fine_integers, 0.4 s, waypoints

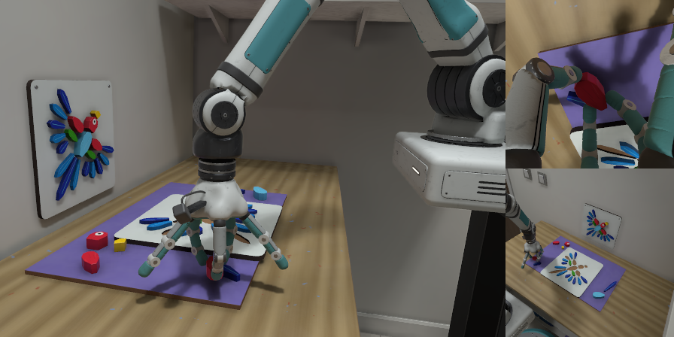R 492 253 48, 0 0 -100, 39 -92 0, 40, tips 0 -28 146, 111 -36 131, 16 23 147, -17 22 147, -108 -35 133. Base. Camera 335 817 350, 17 -96 -23, -98 -18 5
49164,25323,4797,-30765,-6165,16,3983,0,-2798,14635,11075,-3599,13117,1637,2251,14683,-1659,2247,14682,-10811,-3520,13318,0,0,0

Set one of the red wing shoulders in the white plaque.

52925,11105,6448,-31400,1086,-64,3612,0,-2669,14581,11116,-3594,13077,1482,2087,14664,-1482,2123,14611,-10802,-3506,13331,-7,16,0
